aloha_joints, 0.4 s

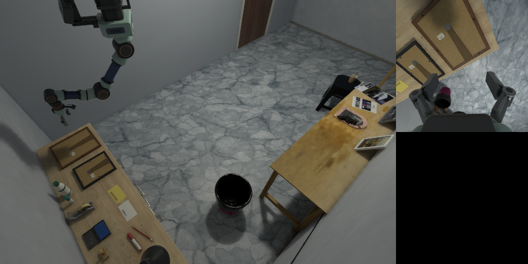R joints -18 35 77 0 -113 18, 502 168 1082, 0 0 -100, 0 -100 0, 96. Torso joints 457. Base. Camera -242 1351 2248, -11 -61 -79, -98 18 -1
[-0.323, 0.618, 1.349, 0.000, -1.967, 0.323, 1.00, 0.457, 0.000, 0.000, 0.000]

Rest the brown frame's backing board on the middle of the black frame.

[-0.323, 0.622, 1.359, 0.000, -1.981, 0.323, 1.00, 0.414, 0.000, 0.000, 0.000]
